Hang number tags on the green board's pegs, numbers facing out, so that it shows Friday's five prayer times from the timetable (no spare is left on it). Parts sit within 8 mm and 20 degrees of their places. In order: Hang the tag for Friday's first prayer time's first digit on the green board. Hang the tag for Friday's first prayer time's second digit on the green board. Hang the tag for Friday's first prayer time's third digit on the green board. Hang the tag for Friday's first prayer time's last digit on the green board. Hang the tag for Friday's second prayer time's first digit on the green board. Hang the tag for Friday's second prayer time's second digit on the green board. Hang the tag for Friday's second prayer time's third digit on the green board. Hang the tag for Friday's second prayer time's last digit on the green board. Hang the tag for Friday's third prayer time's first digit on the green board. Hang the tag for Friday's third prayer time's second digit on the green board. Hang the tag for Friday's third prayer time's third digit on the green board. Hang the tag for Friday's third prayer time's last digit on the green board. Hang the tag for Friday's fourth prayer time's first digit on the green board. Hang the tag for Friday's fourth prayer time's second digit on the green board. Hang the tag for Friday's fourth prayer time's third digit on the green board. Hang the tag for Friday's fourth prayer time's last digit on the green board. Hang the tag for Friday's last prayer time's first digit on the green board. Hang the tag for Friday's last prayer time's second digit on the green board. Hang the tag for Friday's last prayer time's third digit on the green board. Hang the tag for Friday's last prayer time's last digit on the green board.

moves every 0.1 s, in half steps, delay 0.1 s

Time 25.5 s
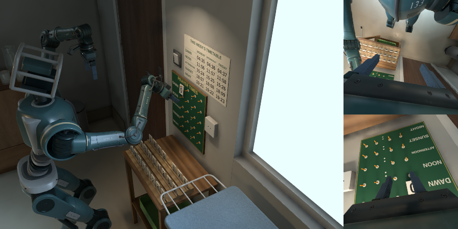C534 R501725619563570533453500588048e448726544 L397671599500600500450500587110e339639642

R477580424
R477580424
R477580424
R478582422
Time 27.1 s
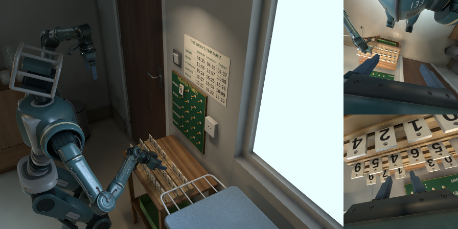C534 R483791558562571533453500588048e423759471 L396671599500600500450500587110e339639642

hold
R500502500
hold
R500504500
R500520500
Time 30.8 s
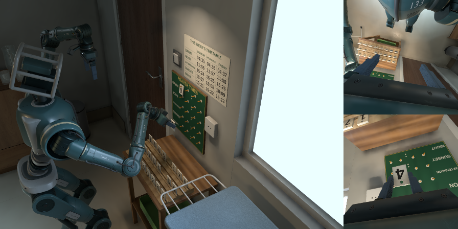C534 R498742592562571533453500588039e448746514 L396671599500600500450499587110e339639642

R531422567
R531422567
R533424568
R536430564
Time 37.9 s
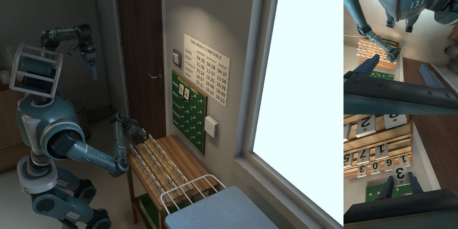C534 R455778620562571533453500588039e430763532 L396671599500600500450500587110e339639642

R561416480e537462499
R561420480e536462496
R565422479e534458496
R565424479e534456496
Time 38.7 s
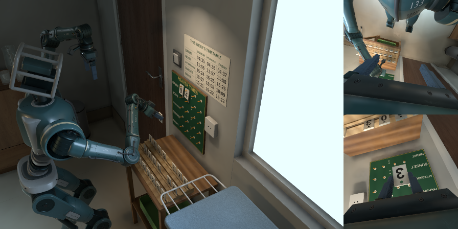C534 R482743612562571533453500588039e445746531 L396671599500600500450500587110e339639642

R573428479
R573428479
R576430477
R578434478
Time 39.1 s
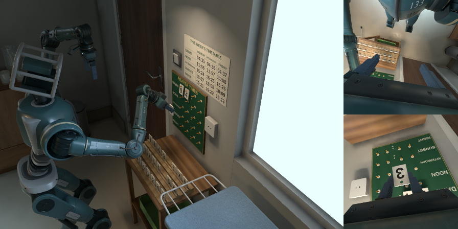C534 R498728607562571533453500588039e450734531 L396671599500600500450500587110e339639642

R579438480
R578444484
R562462491
R546480497
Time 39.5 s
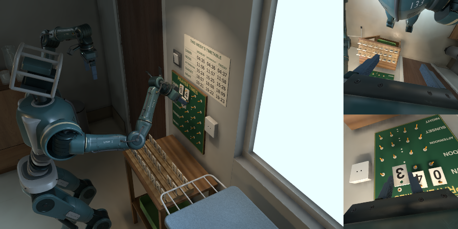C534 R515715603562571533453500588039e453722532 L396671599500600500450499587110e339639642

R525494500
hold
hold
hold
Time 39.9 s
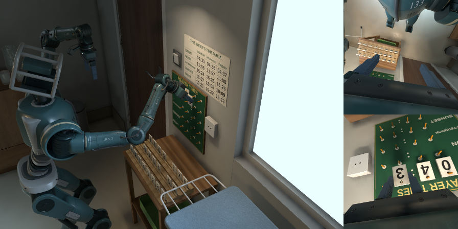C534 R521712602562571533453500588039e454718534 L396671599500600500450499587110e339639642

hold
R505502503
R511500507
R514500510
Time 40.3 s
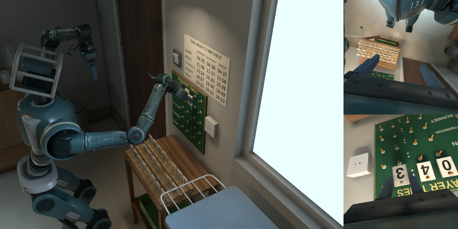C534 R522712603562571533453500588039e454718534 L396671599500600500450499587110e339639642

R518500511
R520502511
R520502511
hold
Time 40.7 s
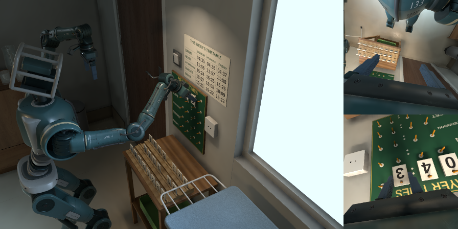C534 R526713605562571533453500588039e453715537 L396671599500600500450499587110e339639642

R504500501
hold
hold
R502502500500500500510
R502502500500500500509
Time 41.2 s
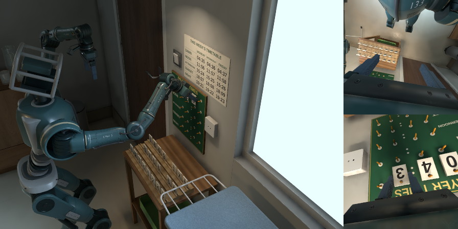C534 R526713606562571533453500588039e453714538 L396671599500600500450500587110e339639642

hold
hold
R491502496
R472502487
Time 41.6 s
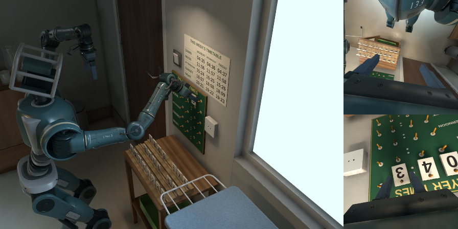C534 R526713605562571533453500588048e453714537 L396671599500600500450500587110e339639642

R464518471
R466548453
R473574442e502576426
R476584440e494576422
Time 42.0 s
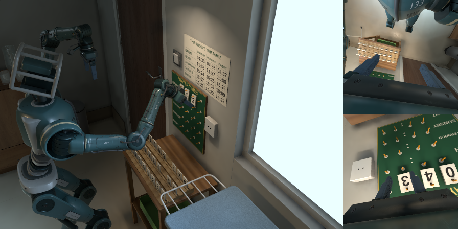C534 R519719598563571533453500588048e454723530 L396671599500600500450500587110e339639642

R477586441e488570425
R479588441
R484588440
R483586442
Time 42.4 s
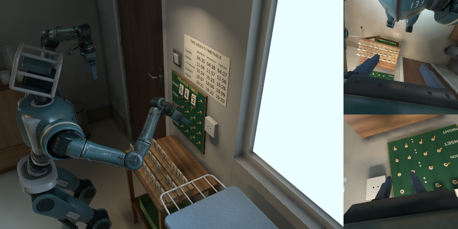C534 R515737585563571533453500588048e451738514 L396671599500600500450500587110e339639642

R483586442
R483586442
R483586442
R485586445
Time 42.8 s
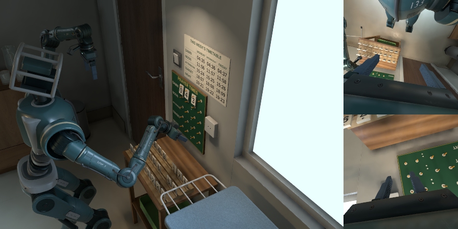C534 R511756573562571533453500588048e444750498 L396671599500600500450500587110e339639642

R485588445
R485586445
R485586445
R485586445
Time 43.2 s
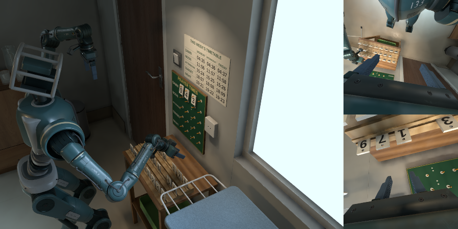C534 R507777559562571533453500588048e432757480 L396671599500600500450500587110e339639642

R486574455e464504452
R491556469
R497534481
R498516491
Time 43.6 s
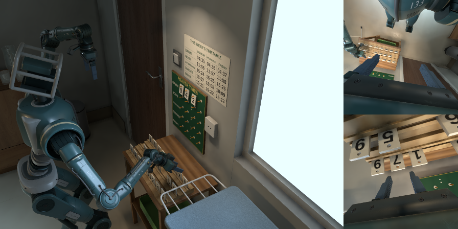C534 R505789552562571533453500588048e427757474 L396671599500600500450500587110e339639642

hold
hold
R500520502
R500540502
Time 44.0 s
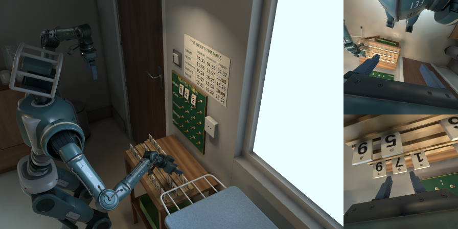C534 R505790551562571533453500588048e426758473 L396671599500600500450500587110e339639642

R500544500
R500534500
R498520500
hold
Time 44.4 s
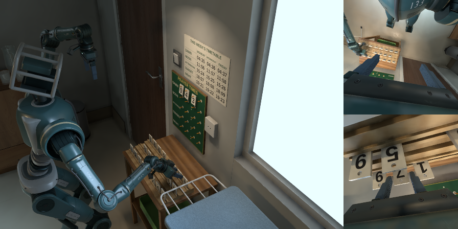C534 R505799551562571533453500588048e424760474 L396671599500600500450500587110e339639642

hold
hold
R500500500500500500482
hold
hold
